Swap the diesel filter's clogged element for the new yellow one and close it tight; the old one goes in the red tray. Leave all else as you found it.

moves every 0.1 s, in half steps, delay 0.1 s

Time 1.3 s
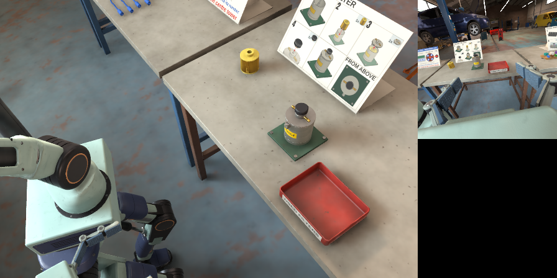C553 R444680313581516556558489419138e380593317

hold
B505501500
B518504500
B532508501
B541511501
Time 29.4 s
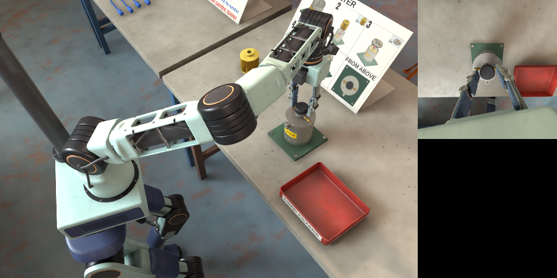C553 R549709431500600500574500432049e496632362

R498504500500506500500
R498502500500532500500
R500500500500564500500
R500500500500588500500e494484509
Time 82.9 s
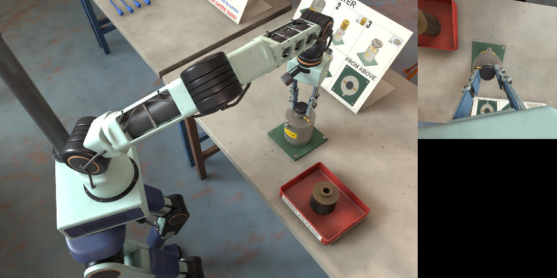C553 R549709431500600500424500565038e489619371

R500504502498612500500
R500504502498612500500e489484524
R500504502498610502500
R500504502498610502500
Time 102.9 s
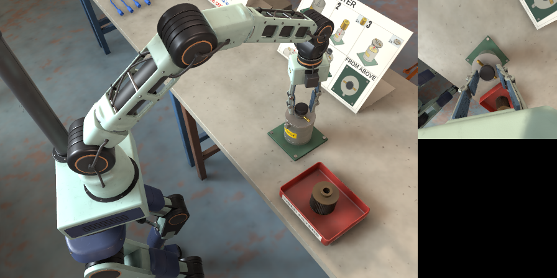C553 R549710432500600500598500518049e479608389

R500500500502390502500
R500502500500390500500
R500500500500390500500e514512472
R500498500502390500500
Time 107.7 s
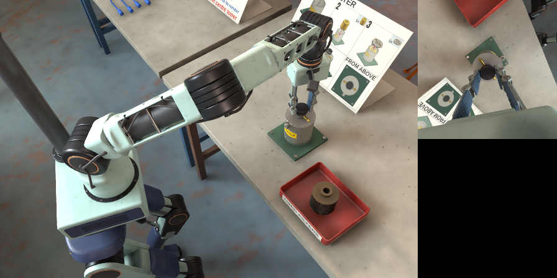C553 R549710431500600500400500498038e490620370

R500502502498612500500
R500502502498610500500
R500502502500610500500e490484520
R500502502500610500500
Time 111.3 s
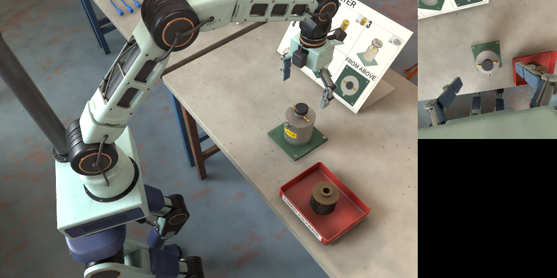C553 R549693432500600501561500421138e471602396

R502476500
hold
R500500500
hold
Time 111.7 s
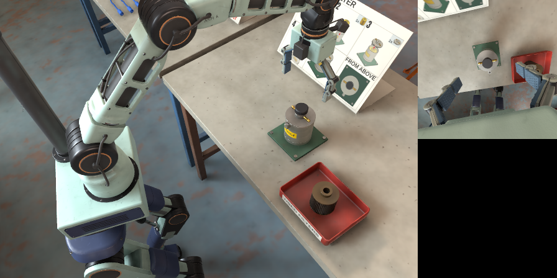C553 R549688432500600500561500421137e470601396

hold
hold
hold
hold
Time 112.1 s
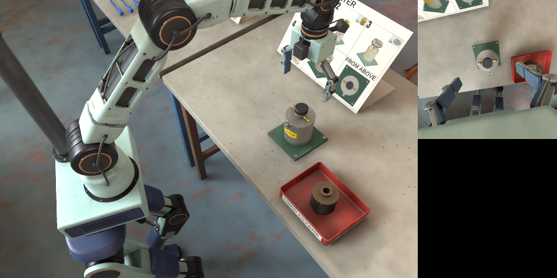C553 R549688432500600500561500421138e470602396

hold
hold
hold
hold
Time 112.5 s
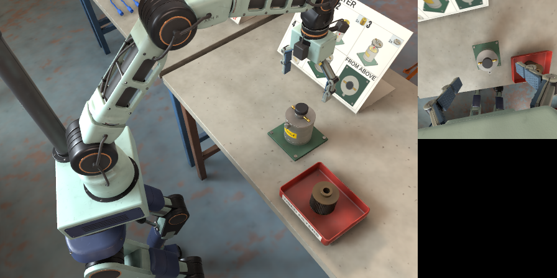C553 R549688432500600500561500421138e470602396

done
